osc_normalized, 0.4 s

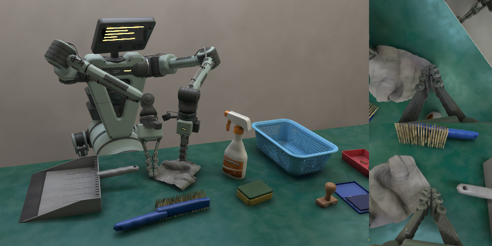R 705 -18 21, 56 -10 -83, -18 -98 0, 1. L 649 116 19, -2 -4 -100, -81 59 0, 0. Camera 1557 -295 595, -83 38 -40, 40 92 4

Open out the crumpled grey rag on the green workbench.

[0.000, 0.000, 0.000, 0.000, 0.000, 0.000, 1.00, 0.005, -0.001, 0.024, 0.000, 0.000, 0.000, 1.00]
